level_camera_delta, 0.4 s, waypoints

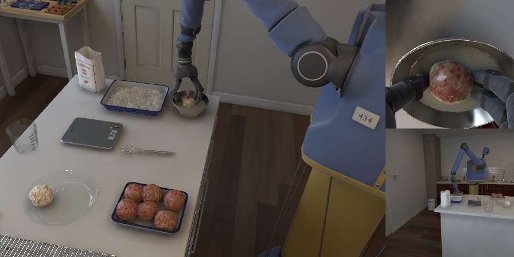R 34 940 1379, 11 95 -28, 93 0 37, 53, tips 0 -38 177, 15 38 178, -15 38 179. Base. Camera 1890, 4 62 78, 100 -6 0

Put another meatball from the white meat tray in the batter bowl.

R502498498500500500515t500490500i500508500m500508500 B500500500
